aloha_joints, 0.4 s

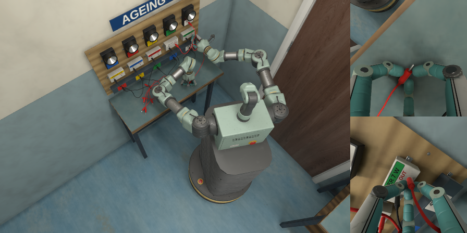R joints 96 8 -108 76 13 -50 -59, 758 98 1018, 91 41 -9, -8 -4 -100, 0, tips 0 -9 148, 6 9 148, -2 2 144. L joints 73 34 -73 95 -146 122 121, 526 180 799, 0 0 -100, -27 96 0, 18, tips 0 16 132, 15 -9 133, -15 -8 133. Torso joints 261. Base. Camera -474 415 2298, 45 -5 -89, -18 -98 -3
[1.282, 0.590, -1.269, 1.653, -2.541, 2.133, 2.120, 0.12, 0.000, 0.016, 0.132, 0.015, -0.009, 0.133, -0.015, -0.008, 0.133, 1.669, 0.133, -1.890, 1.335, 0.222, -0.871, -1.031, 0.00, 0.000, -0.009, 0.148, 0.006, 0.009, 0.148, -0.002, 0.002, 0.144, 0.261, 0.000, 0.000, 0.000]

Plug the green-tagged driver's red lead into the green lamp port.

[1.278, 0.590, -1.269, 1.649, -2.541, 2.130, 2.118, 0.08, 0.000, 0.014, 0.131, 0.011, -0.006, 0.131, -0.011, -0.006, 0.131, 1.670, 0.140, -1.890, 1.342, 0.224, -0.879, -1.030, 0.00, 0.000, 0.000, 0.144, -0.003, -0.002, 0.142, -0.001, 0.000, 0.143, 0.261, 0.000, 0.000, 0.000]
